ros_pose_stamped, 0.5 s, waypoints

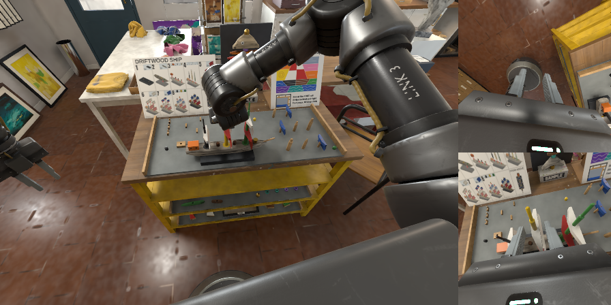R 636 -143 1040, 75 -13 -64, -13 -99 5, 39. L 526 423 1001, -11 -9 -99, 67 -74 -1, 35. Base. Camera 125 -20 1455, 62 -16 -76, -26 -97 0
right_pose: {position: {x: 0.6362, y: -0.1429, z: 1.0405}, orientation: {x: 0.905, y: -0.048, z: 0.419, w: 0.050}}
right_gripper: {position: 0.0391}
left_pose: {position: {x: 0.5260, y: 0.4228, z: 1.0009}, orientation: {x: 0.931, y: 0.357, z: -0.067, w: 0.023}}
left_gripper: {position: 0.0349}
base: {forward: 0.0000, left: 0.0000, turn_left: 0.000}

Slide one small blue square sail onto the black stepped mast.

right_pose: {position: {x: 0.5901, y: -0.1825, z: 1.0830}, orientation: {x: 0.914, y: -0.052, z: 0.401, w: 0.046}}
right_gripper: {position: 0.0351}
left_pose: {position: {x: 0.5255, y: 0.4230, z: 1.0010}, orientation: {x: 0.931, y: 0.357, z: -0.067, w: 0.023}}
base: {forward: -0.0001, left: 0.0000, turn_left: 0.000}
